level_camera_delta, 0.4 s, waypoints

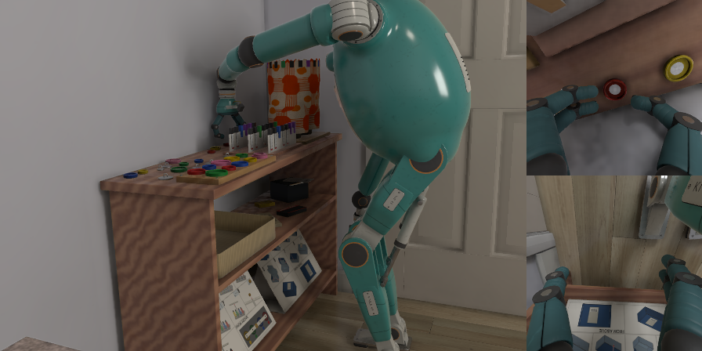R 353 730 1871, 0 100 -1, -30 -1 -95, 126, tips 0 -75 146, 12 74 147, -12 74 147. L -137 246 1877, -2 100 2, -75 0 -66, 40, tips 0 29 129, 12 -28 131, -12 -28 131. Base. Camera 995, -1 20 98, 100 3 0

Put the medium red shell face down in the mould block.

R500500500i500500500m500500500 L499524499502500502499t500500500i500500500m500500500 B500500500
